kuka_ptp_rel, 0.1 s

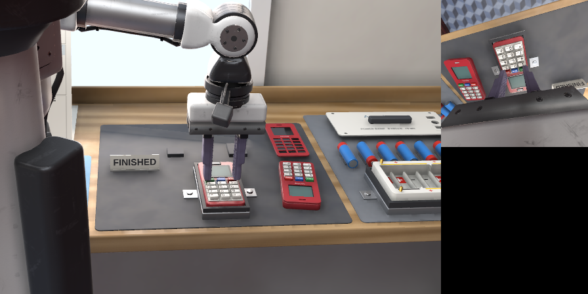R joints -51 97 95 114 86 83 85, 688 -41 44, 0 1 -100, -53 85 1, 34. Torso joints 593. Base. Camera -142 -391 554, 82 35 -46, 42 -91 5

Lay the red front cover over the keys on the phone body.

PTP_REL {A1 0.41, A2 0.23, A3 -0.19, A4 -0.71, A5 -0.41, A6 0.17, A7 -2.19}
GRIP(70.0)
